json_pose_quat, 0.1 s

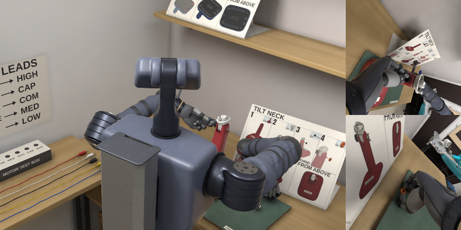R 584 -142 7, 1 0 -100, -6 -100 0, 7, tips 17 31 106, 18 63 107, 6 44 74, -10 40 66, -21 39 59. L 595 125 247, -19 -98 0, -69 13 71, 0, tips 15 -56 120, 23 -50 124, 5 -40 119, -10 -43 56, -22 -42 51. Base. Camera -828 -551 1110, 75 46 -47, 54 -84 5
{"right": {"position": [0.584, -0.142, 0.007], "rotation": [0.002, 0.999, -0.032, 0.003], "gripper": 0.007, "thumb": [0.017, 0.031, 0.106], "index": [0.018, 0.063, 0.107], "middle": [0.006, 0.044, 0.074], "ring": [-0.010, 0.040, 0.066], "little": [-0.021, 0.039, 0.059]}, "left": {"position": [0.595, 0.125, 0.247], "rotation": [0.676, 0.627, -0.329, 0.205], "gripper": 0.000, "thumb": [0.015, -0.056, 0.120], "index": [0.023, -0.050, 0.124], "middle": [0.005, -0.040, 0.119], "ring": [-0.010, -0.043, 0.056], "little": [-0.022, -0.042, 0.051]}, "base": [0.000, 0.000, 0.000]}

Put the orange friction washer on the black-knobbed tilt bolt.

{"right": {"position": [0.584, -0.141, 0.005], "rotation": [0.001, 1.000, -0.030, 0.001], "gripper": 0.005, "thumb": [0.017, 0.032, 0.105], "index": [0.018, 0.061, 0.106], "middle": [0.006, 0.044, 0.071], "ring": [-0.010, 0.040, 0.063], "little": [-0.021, 0.039, 0.056]}, "left": {"position": [0.596, 0.125, 0.246], "thumb": [0.017, -0.064, 0.115], "index": [0.021, -0.042, 0.121], "middle": [0.005, -0.041, 0.120], "little": [-0.021, -0.041, 0.052]}, "base": [0.000, 0.000, 0.001]}
